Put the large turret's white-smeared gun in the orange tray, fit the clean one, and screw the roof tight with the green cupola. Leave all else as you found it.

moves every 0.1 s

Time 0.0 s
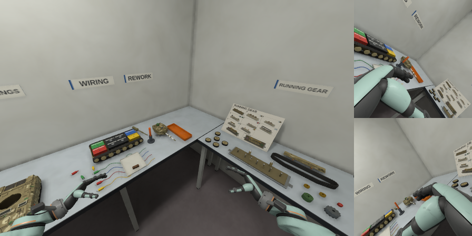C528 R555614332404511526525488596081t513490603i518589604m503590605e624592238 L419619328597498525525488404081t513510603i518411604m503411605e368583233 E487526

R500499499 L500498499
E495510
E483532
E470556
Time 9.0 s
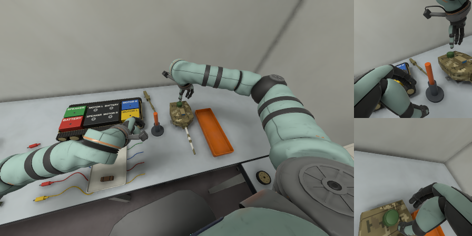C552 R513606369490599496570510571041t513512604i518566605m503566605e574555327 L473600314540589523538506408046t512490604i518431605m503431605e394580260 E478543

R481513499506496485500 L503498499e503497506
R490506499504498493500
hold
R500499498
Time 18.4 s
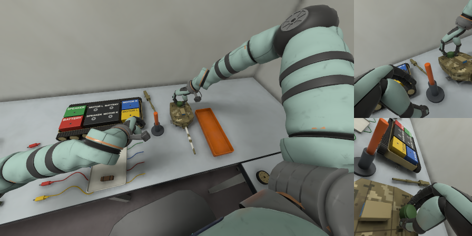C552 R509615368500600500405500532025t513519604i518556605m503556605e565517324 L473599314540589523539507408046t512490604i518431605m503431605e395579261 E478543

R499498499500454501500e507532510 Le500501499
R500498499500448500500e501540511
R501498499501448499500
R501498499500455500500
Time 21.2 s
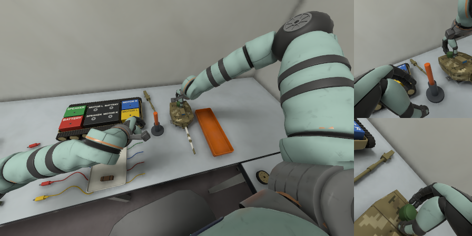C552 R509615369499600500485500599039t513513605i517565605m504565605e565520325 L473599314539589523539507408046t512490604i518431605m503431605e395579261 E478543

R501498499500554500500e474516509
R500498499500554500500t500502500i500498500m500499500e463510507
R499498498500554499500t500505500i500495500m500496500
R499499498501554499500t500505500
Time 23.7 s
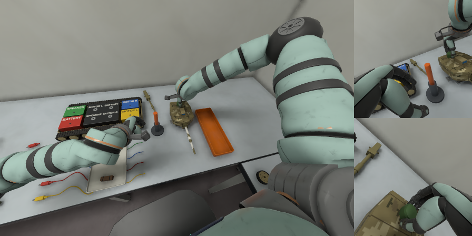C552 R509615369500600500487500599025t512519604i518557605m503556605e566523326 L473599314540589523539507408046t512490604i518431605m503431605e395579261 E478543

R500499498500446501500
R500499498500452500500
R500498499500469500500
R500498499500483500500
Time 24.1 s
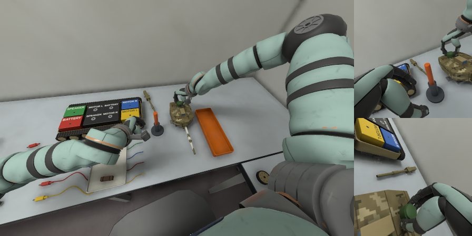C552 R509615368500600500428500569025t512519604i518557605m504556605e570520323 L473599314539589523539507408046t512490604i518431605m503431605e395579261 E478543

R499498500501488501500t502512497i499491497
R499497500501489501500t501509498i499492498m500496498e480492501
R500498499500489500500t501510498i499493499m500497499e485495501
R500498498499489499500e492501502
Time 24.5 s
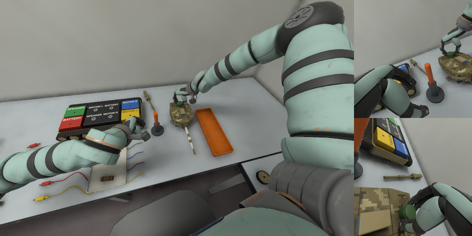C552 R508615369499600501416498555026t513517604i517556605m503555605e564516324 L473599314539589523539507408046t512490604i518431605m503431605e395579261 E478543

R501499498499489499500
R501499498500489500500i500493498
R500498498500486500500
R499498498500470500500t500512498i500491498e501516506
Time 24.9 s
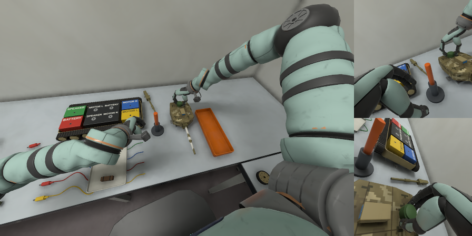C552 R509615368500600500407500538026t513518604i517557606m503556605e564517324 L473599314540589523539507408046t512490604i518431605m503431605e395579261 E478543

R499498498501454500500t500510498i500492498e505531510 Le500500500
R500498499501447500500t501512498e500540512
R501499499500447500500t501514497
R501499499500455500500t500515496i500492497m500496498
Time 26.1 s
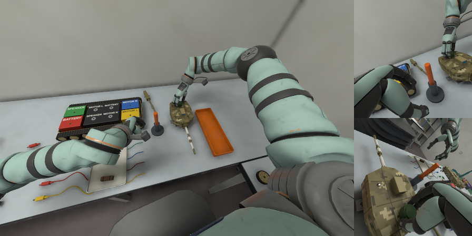C552 R509615368500600500430500429026t513519604i518557605m503557605e554537330 L473599314540589523539507408046t512490604i518431605m503431605e395579261 E478543

R500499498500505500500t500503500i500498500m500499500
R500498498500511500500t500499500i500501500m500501500
R500498499500520500500t500499500i500502500m500502500
R500499499500530500500t501498500i500502500m500502500
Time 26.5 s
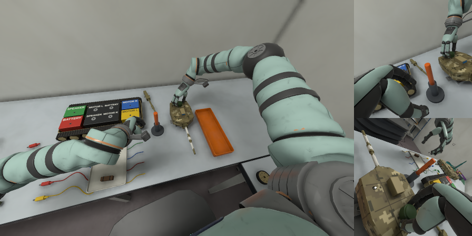C552 R509615368500600500418500442029t513517605i518559606m503558605e559535330 L473599314540589523539507408046t512490604i518431605m503431605e395579261 E478543

R500498499500541500500t501498500i500502500m500503500
R500498498500550500500t500495500i500506500m500507500e530480490
R500498498500553500500t500497500
R499498499501551500500
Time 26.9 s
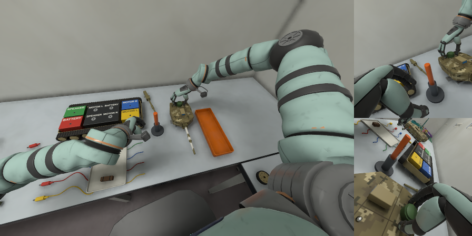C552 R509615368500600499401500510038t513513605i518564606m503564606e570526326 L473599314539589523539507408046t512490604i518431605m503431605e395580261 E478543

R499498500501537500500
R499498500501522500500
R500498500500515500500
R500498499500514500500t499500500
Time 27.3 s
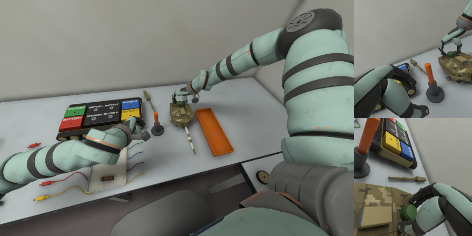C552 R509615368500600500414500550040t513513605i518565606m503565605e567518324 L473599314540589523539507408046t512490604i518431605m503431605e395580261 E478543

R500498499501514500500
R500497499501513500500
R500498499500513500500e494498500
R500499499500521500500e497501501 Le498497500
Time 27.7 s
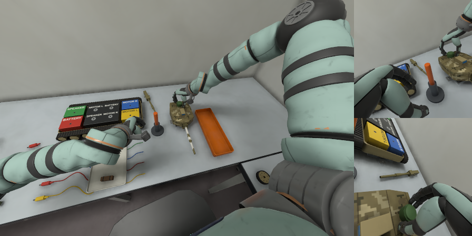C552 R509615369499600500426499567040t512513605i518565606m503565605e563515323 L473599314540589523539507408046t512490604i518431605m503431605e395579261 E478543

R500499499500538500500e497506503
R500498500500550500500e499514506
R501499498500553500500e495521509
R501499498500554500500e486521511
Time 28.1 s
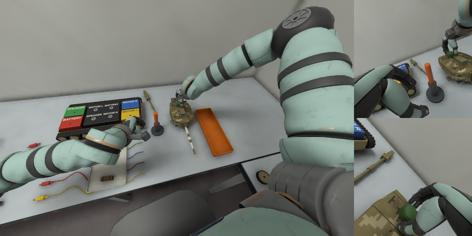C552 R509615369500600500485499599040t512513605i518565606m503565605e563519325 L473599314539589523539507408046t512490604i518431605m503431605e395579261 E478543

R500499499500554500500e475522510
R499499499500554500500t500505500i500494500m500495500
R499499498500554500500
R499498498501550500500t500505500i500494500m500495500
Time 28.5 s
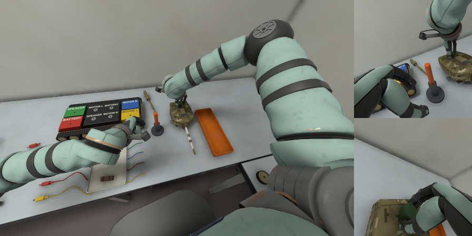C552 R509615368500600499562501578033t512516605i518561606m503562606e549525328 L473599314539589523539507408046t512490604i518431605m503431605e395579261 E478543

R499498499501542499500t500505500i499493500m500494500
R500498499500532500500i500498500m500494500
R500498499500521500500t501500500m500494500e477503497
Rt501503499i500494498m500499499e481498496
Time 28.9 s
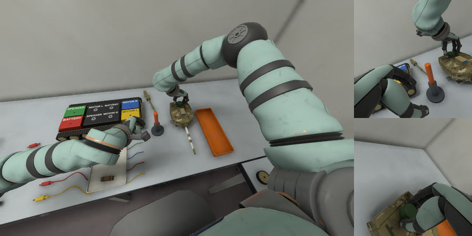C552 R509615368500600499592500539027t512518605i518559606m503556606e537526326 L473599314539589523539507408046t512490604i518431605m503431605e395579261 E478543

R500498499501498500500t502509498i499491498m500498499
R500498499501487500500t502515496i499488497m500496498
R500498499500475500500t502516496i499487497m500495498
R500498500500465500500t501516496
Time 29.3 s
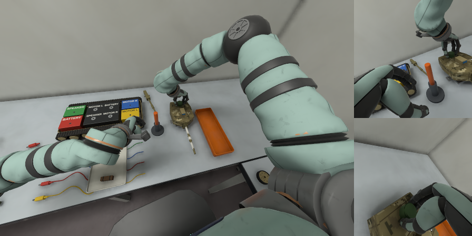C552 R510615368501600500583499555024t513520604i518558606m503556605e539523326 L473599314540589523539507408046t512490604i518431605m503431605e395579261 E478543

R500498499500455500500e539500504
R499498499500449501500
R499498499500447501500
R499498499500446501500
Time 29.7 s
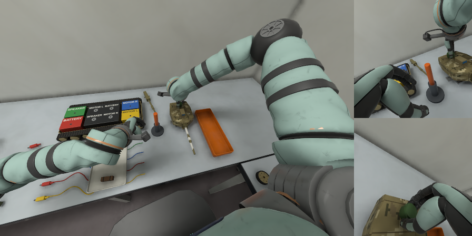C552 R509616369500600500524500597024t512520604i518558606m503556605e558524327 L473600315539589523539507408046t512490604i518431605m503431605e395579261 E478543

R499498499500446500500
R499498498500446500500
R499499498499446500500e517495493
R499499497499454501500
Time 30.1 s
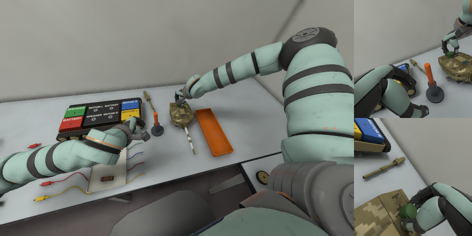C552 R509615369501600500445501583024t512520604i518558606m503556605e573524324 L473599314539589523539507408046t512490604i518431605m503431605e394579261 E478543

R499498497500471501500 L499499498501500500500
R499499498500484500500
R497500499501489500500e489500503
R498499499501489500500e524526502
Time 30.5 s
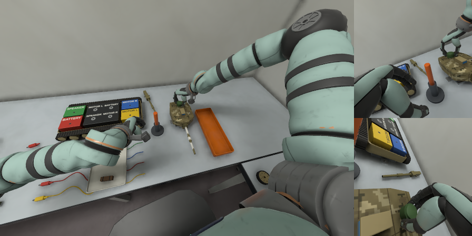C552 R509615369500600501420499560024t511519604i518556606m503555605e570520324 L473599314539589524539508408046t512490604i518431605m503431605e395579261 E478543

R500498498499488500500e530535501
R501498498499488499500
R500498497500488499500
R499498497500488500500
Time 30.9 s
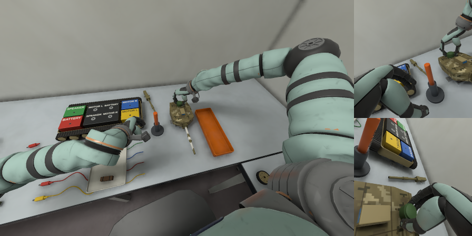C552 R509615368500600500411500545024t512519604i518557606m503555605e580531323 L473599314539589524539507408046t512490604i518431605m503431605e395579261 E478543

R499499497500478500500
R500498497500461500500
R500498498500450500500
R499498498500446501500e474544510
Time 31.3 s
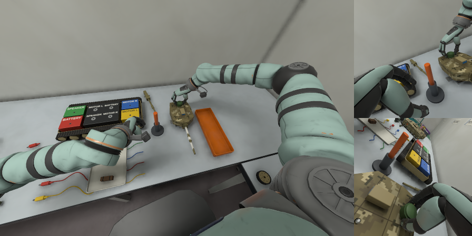C552 R509615368500600500400500494024t512520604i518557606m503556605e581546325 L473599314539589524539507408046t512490604i518431605m503431605e395579261 E478543

R499497497500450501500e466542510
R499498497500459500500e463532508
R499498497500470499500e466521506
R500498497501480499500
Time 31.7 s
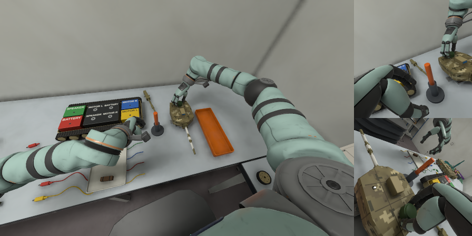C552 R509615368499600499423499436024t512520604i518557606m503556605e569560328 L473599314539589524539507408046t512490604i518431605m503431605e395579261 E478543

R500498497501489499500e483507502
hold
hold
L500498499
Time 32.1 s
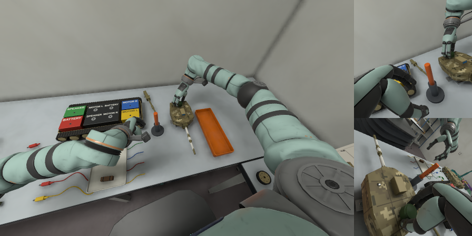C552 R509615368499600500430499429024t511519604i518557606m503556605e565562328 L473599314539589524539507408046t512490604i518431605m503431605e395579261 E478543

hold
R500498498500500500500
hold
Rt504516496
hold
R500498498501502499500t502510498i500493498m500498499
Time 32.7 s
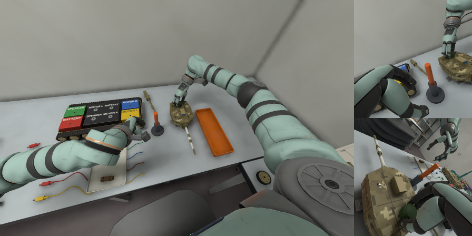C552 R509615368498600499430498429024t511519604i518557606m503556605e565562328 L473599314539589524539507408046t512490604i518431605m503431605e395579261 E478543

R499498498501507498500t500502500i500499500m500499500e502504499
R499498498500514498500t500499500i500501500m500501500
R500498498500524499500t500499500i500502500m500502500
R500498499500535499500t501499500i500502500m500502500
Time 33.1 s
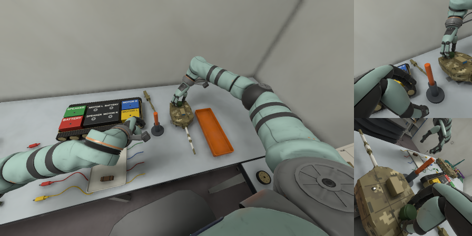C552 R509615368500600499416499445028t510517604i518558606m503557605e572563327 L473599314539589524539507408046t512490604i518431605m503431605e395579261 E478543

R500498499500545499500t501498500i500503500m500503500
R500498500501552500500t501494500i500508500m500507500
R500498500501555500500t502496500i500506499
R499499499501554500500t502499500m501504500
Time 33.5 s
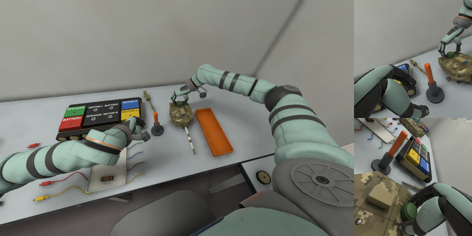C552 R509615369501600499402501518039t511513604i518565606m503564605e587559321 L473599314539589524539508408046t512490604i518431605m503431605e395579261 E478543

R498499498501551501500
R498498498500550501500
R499498499500551501500
R499498500501554500500i500499500
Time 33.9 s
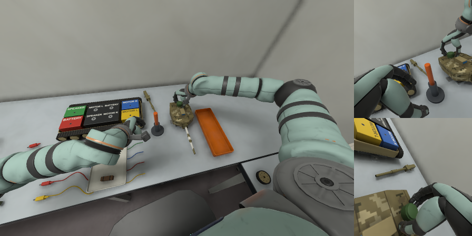C552 R509615368500600499442501582039t512514604i518566605m504565605e589554321 L473599315539589524539507408046t512490604i518431605m503431605e395579261 E478543

R500498500501555500500
R500498500501555500500
R500498499501555499500
R500498499501551499500t500504500i500497500m500497500
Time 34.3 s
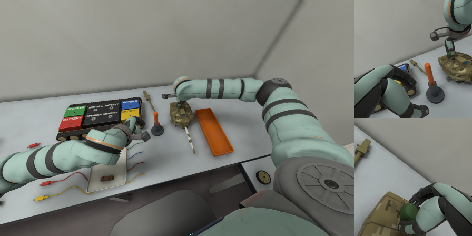C552 R509615369499600500522500598039t513514604i518565605m504565605e576557326 L473599314539589524539508408046t512490604i518431605m503431605e395579261 E478543

R499498498500535499500t500505500i500495500m500495500
R499498498500520499500t500505500m500495500
R500498498500514499500t500504500i500496500m500495500
R501498499500513499500t500504500i500496500m500495500
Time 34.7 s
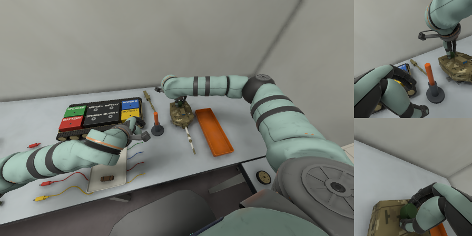C552 R509615368500600501558500581029t513518605i518560605m504559605e566557329 L473599314539589524539508408046t512490604i518431605m503431605e395579261 E478543

R501498499500512499500t500499500i500501500m500495500
R500498499500512500500t500504499i500498500m500500499
R498499498499512500500t501511498i499495499m500500499e485493503
R496501495499511500500t502512498i499494499m500499499e474463504
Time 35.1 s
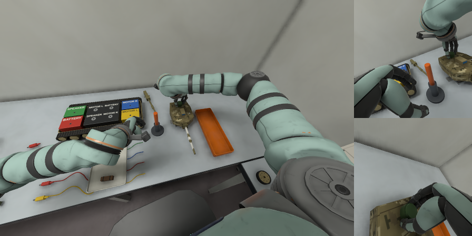C552 R509615368500600500572500569026t512520604i518559605m504558605e561554330 L473599314539589524539508408046t512490604i518431605m503431605e395579261 E478543

R498501496499515500500t502509498m500497499e456433501
R502500498499522500500t503508498i500489498m500493498e441432493
R503499500500526500500t502509498i499488498m500492498e441453487
R502498501501522500500t501512497i499488497e456477488
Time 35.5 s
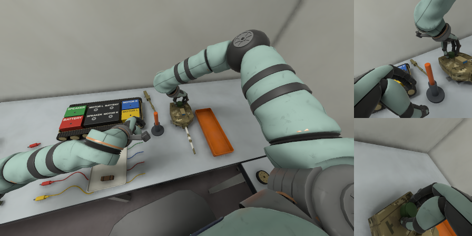C552 R509615368500600500590500544025t513521604i519559605m503557605e540528328 L473599315540589524539507408046t512490604i518431605m503431605e395579261 E478543

R501498500501513500500i499490498m500495499e473491492
R501497499500502500500t503514497
R501498499500491500500
R501498499500479500500
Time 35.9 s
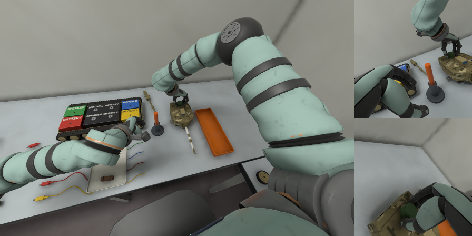C552 R509615368500600500592500540025t512520604i518558605m503557605e535524325 L473599314540589524539507408046t512490604i518431605m503431605e395579261 E478543

R501498499500469500500t503514497i499492498m500497499
R500499499500458500500t502515496i499491498e532497504
R500499500500450500500e549508507
R500498500500447500500
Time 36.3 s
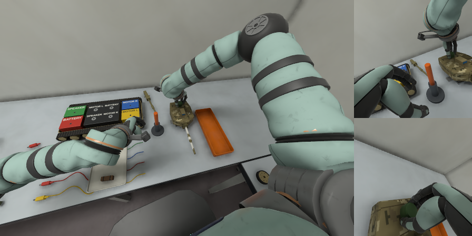C552 R509615368500600500552500585025t513521604i518559605m503557605e550523327 L473599314540589524539508408046t512490604i518431605m503431605e395579261 E478543

R500498500500446501500
R499498500500446501500
R499498499500446501500e540505493
R499498499500446500500
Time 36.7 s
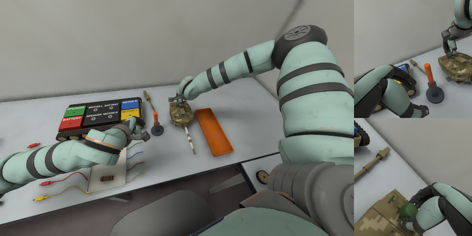C552 R509615368500600500473500596025t513521604i518559605m503557605e570525325 L473599314539589524539508408046t512490604i518431605m503431605e395579261 E478543

R498499498500449500500e506490495
R499498498500464501500
R498498499500480501500
R498498499500488500500t501512497i500491498
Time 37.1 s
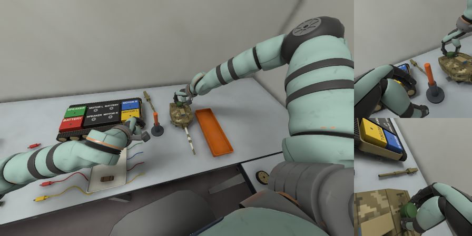C552 R509616369500600500426500567025t513520604i518559605m503557605e570520324 L473600315539589524539507408046t512490604i518431605m503431605e395579261 E478543

R498497500501490501500t501511497i500493498m501498499
R498497499501490501500t501512497i500492498m501497499e477491501
R498498498500489500500t501515496i499492498e488497501
R499498498499489499500t501516496
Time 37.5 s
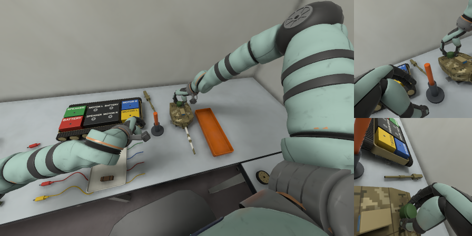C552 R509615369499600501416498554025t513519604i518558605m504556605e564516324 L473599314539589524539507408046t512490604i518431605m503431605e395579261 E478543

R500498498499489499500
R499498498500489499500t501513497i500493498
R499498498500485500500t501510498i500494499m500498500e501508503
R498498498500469501500t501511497i500493498m500498499e506519506
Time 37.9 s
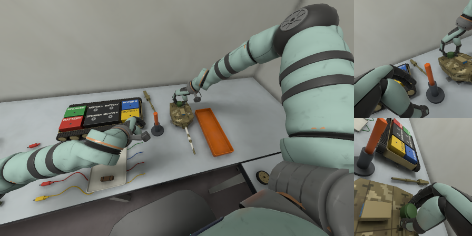C552 R509615368500600500408500540025t512520604i517558605m503557605e564518324 L473599314539589524539508408046t512490604i518431605m503431605e395579261 E478543

R498498498500453500500t501513497m500497499e505532510 Le500501500
R498498498500447500500t502515496i500492498e499540511
R500498498500449500500t502517496
R500498498500456500500
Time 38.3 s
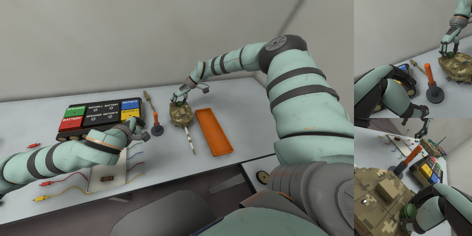C552 R509615368500600500407500463025t512520604i517558605m503557605e563532328 L473599314539589524539507408046t512490604i518431605m503431605e395580261 E478543

R499498498500465500500t501511498i500494499
R499498497500476500500t500503500i500498500m500499500
R499498497500487500500t500499500i500500499m500501500
R499498498500499500500t500499500i500501500
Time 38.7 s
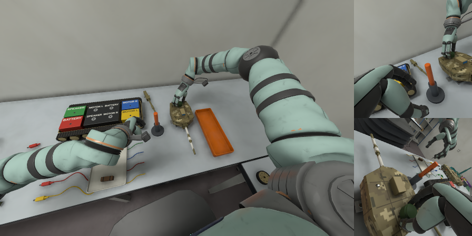C552 R509615368500600500428499430027t513518605i518559605m503557605e555538330 L473599314539589524539507408046t512490604i518431605m503431605e395580261 E478543

R499498498500510500500t500498500i500502500m500502500
R500498498500522500500t500498500i500503500m500503500
R500499499500532500500t500496500i500504500m500506500
R500498499500543500500i500504500m500506500
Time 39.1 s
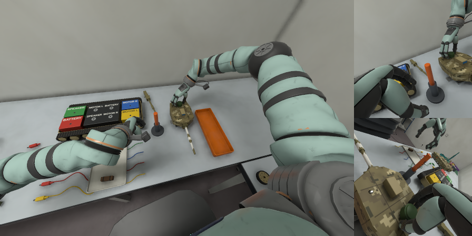C552 R509615368500600500411500455034t513515605i518562605m503561605e562534329 L473599314540589524539507408046t512490604i518431605m503431605e395580261 E478543

R500497499501551500500
R499498499501553500500t500499500
R499498499500550500500
R500498499500535500500
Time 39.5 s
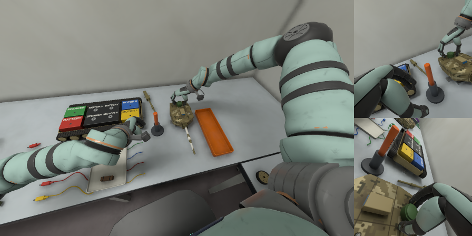C552 R508615368500600500405500531039t512513605i518564605m503565605e569522325 L473599314539589524539508408046t512490604i518431605m503431605e395580261 E478543

R500498499501521500500
R500498500501514500500
R500498500500512500500
R500498499500513500500
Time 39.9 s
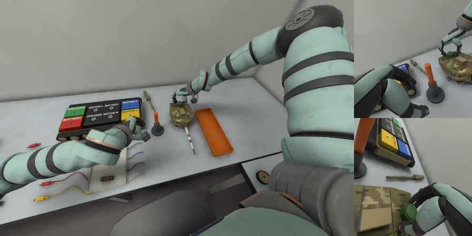C552 R509615369500600500416500555039t512513605i518565605m503565605e566517324 L473599314539589524539507408046t512490604i518431605m503431605e395580261 E478543

R498497499501513501500
R499498499501513500500e497499500
R501499499500515499500e502503501
R501500499499529500500e506510503
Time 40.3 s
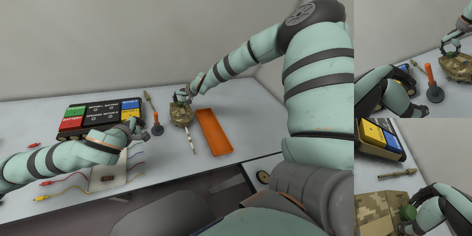C552 R509615369500600501430499571039t512513605i518565605m503565605e565516323 L473599314540589524539507408046t512490604i518431605m503431605e395580261 E478543

R500499499500545500500e508519506
R501499498500552500500e502525509
R501498498500554500500e485518509
R500499499500555500500
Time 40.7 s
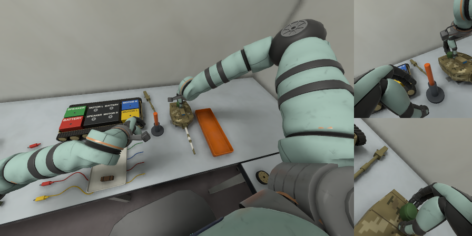C552 R509615369500600500497500600039t512513605i518565605m503565605e564523326 L473599315539589524539508408046t512490604i518431605m503431605e395580261 E478543

R499498499501555500500t500503500i500498500m500498500
R499498499501554499500t500506500i500495500m500495500
R500498499501554499500
R500498499501547500500t500506500i500496500m500495500
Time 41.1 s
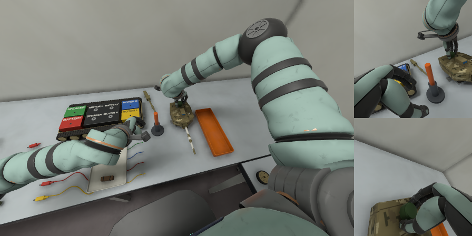C552 R510615368500600500572500570031t512517605i518561605m503561605e546524327 L473599314539589524539508408046t512490604i518431605m503431605e395580261 E478543

R499498500501538500500t501505500i500496500m500495500
R500498500501526500500t501500500i500501500m500495500e473505497
R500498500500516500500m500495500e477501496
R500498499500508500500t502507499i500496500m501500500
